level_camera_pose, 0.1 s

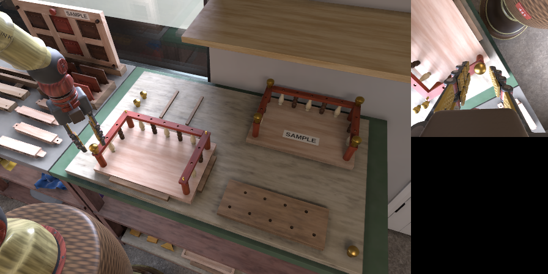R -376 656 532, 0 100 0, -79 0 -62, 42. Camera 1623, -4 77 63, 100 5 0
R406664383500600500421500438042

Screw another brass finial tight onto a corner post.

R407659386500600500427500432042
